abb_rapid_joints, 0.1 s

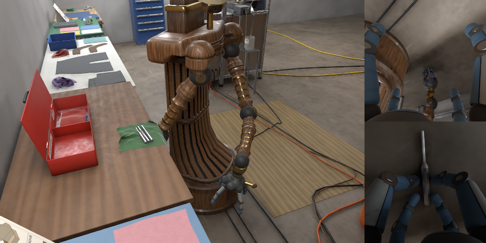R joints -27 -38 29 43 63 -20 -120, -100 -493 22, 0 0 -100, 48 88 0, 41, tips 0 -30 179, 31 0 179, 0 31 179, -31 0 179. L joints -39 40 -52 58 41 -86 -137, 333 -390 410, -17 -3 -98, 79 -61 -12, 195, tips 0 109 179, 110 0 179, 0 -110 179, -110 0 179. Torso joints 99. Base. Camera 654 -1505 1599, -42 75 -51, 88 47 -3
T_ROB_R: MoveAbsJ [-26.9,-37.8,29.2,43.1,63.0,-19.6,-119.7], vmax, fine, tool0;
T_ROB_R: g_MoveTo 41.5;
T_ROB_R: Set_thumb [0.0,-29.9,178.5];
T_ROB_R: Set_index [30.8,-0.2,178.6];
T_ROB_R: Set_middle [-0.1,31.2,178.9];
T_ROB_R: Set_ring [-31.2,-0.1,179.0];
T_ROB_L: MoveAbsJ [-39.1,40.0,-51.8,58.4,40.5,-86.2,-136.6], vmax, fine, tool0;
T_ROB_L: g_MoveTo 195.4;
T_ROB_L: Set_thumb [0.0,109.4,179.1];
T_ROB_L: Set_index [109.7,0.1,179.0];
T_ROB_L: Set_middle [0.0,-110.0,179.1];
T_ROB_L: Set_ring [-109.9,0.0,179.1];
Set_torso [99.3];
Set_base [0.0,0.0,0.0];

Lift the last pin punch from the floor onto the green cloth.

T_ROB_R: MoveAbsJ [-27.7,-38.4,28.7,43.3,64.9,-18.8,-123.2], vmax, fine, tool0;
T_ROB_R: g_MoveTo 39.0;
T_ROB_R: Set_thumb [0.0,-28.9,178.5];
T_ROB_R: Set_index [28.9,-0.2,177.7];
T_ROB_R: Set_middle [-0.1,28.2,177.9];
T_ROB_R: Set_ring [-28.2,-0.1,178.0];
T_ROB_L: MoveAbsJ [-39.2,40.0,-51.8,58.4,40.5,-86.2,-136.7], vmax, fine, tool0;
T_ROB_L: Set_thumb [0.0,109.3,179.1];
T_ROB_L: Set_index [109.6,0.1,179.1];
T_ROB_L: Set_middle [0.0,-109.9,179.2];
T_ROB_L: Set_ring [-109.8,0.0,179.2];
Set_base [0.0,-0.1,0.0];
